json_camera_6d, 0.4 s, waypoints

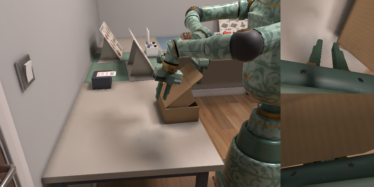R 281 -64 1122, 3 90 44, -10 -43 90, 22. L 89 12 979, -23 89 40, 95 13 27, 22. Base. Camera 1370, -4 -90 -43
{"right": {"position": [0.281, -0.064, 1.122], "rotation": [-0.995, 0.071, -0.075, -0.099, -0.432, 0.897], "gripper": 0.022}, "left": {"position": [0.089, 0.012, 0.979], "rotation": [-0.189, -0.442, 0.877, 0.955, 0.127, 0.269], "gripper": 0.022}, "base": [0.000, 0.000, 0.000]}

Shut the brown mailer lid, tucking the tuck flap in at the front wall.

{"right": {"position": [0.281, -0.064, 1.122], "rotation": [-0.995, 0.073, -0.074, -0.098, -0.431, 0.897], "gripper": 0.022}, "left": {"position": [0.069, 0.017, 1.066], "rotation": [-0.102, -0.426, 0.899, 0.970, 0.157, 0.184], "gripper": 0.022}, "base": [0.000, 0.000, 0.000]}
